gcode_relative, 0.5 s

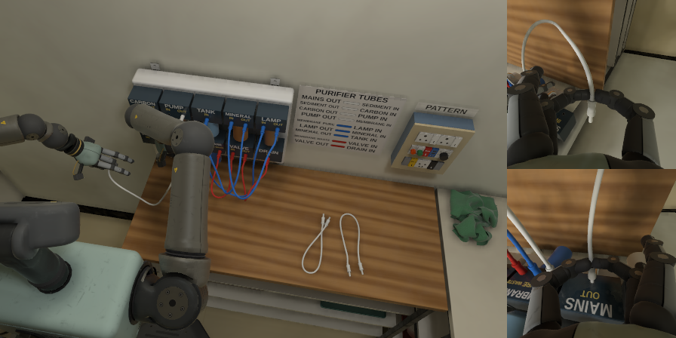R 628 -48 211, 18 -17 -97, -4 98 -18, 0, tips 0 -9 129, 23 79 145, 0 8 131, -23 79 145. L 536 172 221, 19 -43 -88, 8 90 -42, 2, tips 0 12 129, 23 -77 145, 0 -7 130, -23 -78 145. Base. Camera -132 -415 1329, 56 8 -83, 16 -99 2

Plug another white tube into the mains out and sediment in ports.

T1 G91 G1 X9.9 Y3.1 Z8.2 A-0.2 B0.2 C1.5 S0.0
T2 G91 G1 X-0.3 Y-0.3 Z0.2 A0.0 B0.0 C0.0 S0.0
